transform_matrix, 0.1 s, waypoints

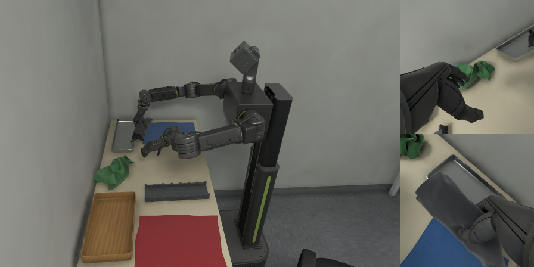R 566 -354 86, -40 11 -91, 91 0 -41, 9, tips 14 31 103, 17 53 105, 3 52 105, -11 50 102, -24 49 92. L 516 -30 120, 13 -24 -96, -99 0 -14, 60, tips 13 -3 104, 18 -76 106, 3 -76 105, -10 -76 102, -24 -77 91. Base. Camera 513 1297 1069, -16 -84 -52, -99 14 7
right matrix: 0.045 0.914 -0.404 0.566 0.994 -0.002 0.106 -0.354 0.096 -0.406 -0.909 0.086; gripper: 0.009; thumb: 0.014 0.031 0.103; index: 0.017 0.053 0.105; middle: 0.003 0.052 0.105; ring: -0.011 0.050 0.102; little: -0.024 0.049 0.092
left matrix: -0.033 -0.991 0.131 0.516 -0.971 0.001 -0.240 -0.030 0.238 -0.135 -0.962 0.120; gripper: 0.060; thumb: 0.013 -0.003 0.104; index: 0.018 -0.076 0.106; middle: 0.003 -0.076 0.105; ring: -0.010 -0.076 0.102; little: -0.024 -0.077 0.091
base: 0.000 0.000 0.000

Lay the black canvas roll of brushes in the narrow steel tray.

right matrix: 0.045 0.914 -0.404 0.572 0.994 -0.002 0.106 -0.355 0.096 -0.406 -0.909 0.077; gripper: 0.000; thumb: 0.014 0.041 0.099; index: 0.017 0.045 0.103; middle: 0.004 0.050 0.104; ring: -0.011 0.048 0.101
left matrix: -0.035 -0.990 0.134 0.515 -0.971 0.002 -0.238 -0.031 0.235 -0.139 -0.962 0.120
